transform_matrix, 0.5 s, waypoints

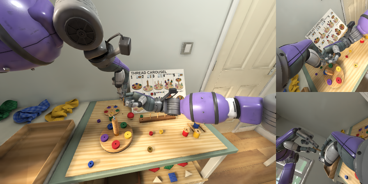R 497 4 260, -49 85 20, 87 50 0, 0, tips 18 37 107, 19 54 108, 7 45 64, -10 42 57. L 501 -2 293, 0 0 -100, -91 42 0, 0, tips 15 -37 125, 16 -55 126, 6 -44 71, -10 -40 63. Base. Head -8 29. Camera 202 -13 459, 87 -13 -48, -15 -99 0
right matrix: 0.099 0.865 -0.492 0.497 -0.171 0.502 0.848 0.004 0.980 0.000 0.197 0.260; gripper: 0.000; thumb: 0.018 0.037 0.107; index: 0.019 0.054 0.108; middle: 0.007 0.045 0.064; ring: -0.010 0.042 0.057
left matrix: -0.420 -0.908 0.002 0.501 -0.908 0.420 -0.002 -0.002 0.001 -0.002 -1.000 0.293; gripper: 0.000; thumb: 0.015 -0.037 0.125; index: 0.016 -0.055 0.126; middle: 0.006 -0.044 0.071; ring: -0.010 -0.040 0.063
base: 0.000 0.000 0.000
head: -0.148 0.500

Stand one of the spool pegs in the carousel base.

right gripper: 0.014; thumb: 0.017 0.026 0.107; index: 0.017 0.066 0.108; middle: 0.007 0.045 0.072; ring: -0.010 0.040 0.064
left matrix: -0.428 -0.904 0.000 0.501 -0.904 0.428 0.002 -0.002 -0.001 0.001 -1.000 0.293; thumb: 0.015 -0.041 0.124; index: 0.017 -0.052 0.126
